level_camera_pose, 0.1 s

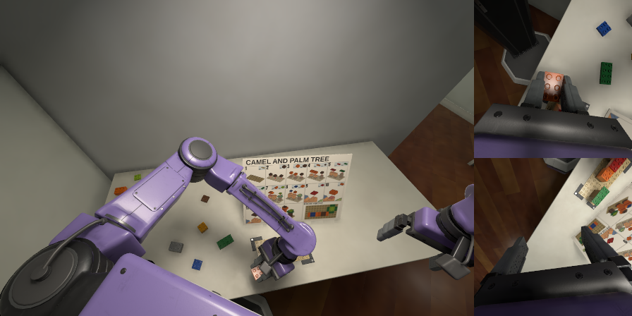R 394 452 115, 0 100 0, -81 0 59, 94. L 69 672 102, -45 86 -23, -45 0 89, 30. Base. Camera 1538, 0 76 65, 100 0 0
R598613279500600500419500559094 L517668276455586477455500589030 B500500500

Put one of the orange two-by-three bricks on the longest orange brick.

L533666282453587484469501595021
